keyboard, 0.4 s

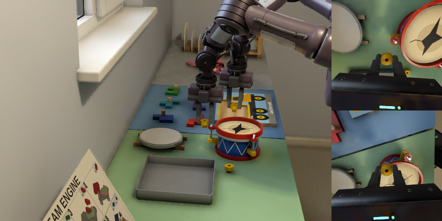R 250 605 1622, 1 100 0, 95 -1 -32, 27. L 137 622 1514, 1 100 0, 97 -1 -24, 27. Base. Camera 745, 0 36 93, 100 -1 0

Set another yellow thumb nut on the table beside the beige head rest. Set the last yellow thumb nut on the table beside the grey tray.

R> a72 f39 w13 e42 x27 L> a28 f41 s33 e42 x27
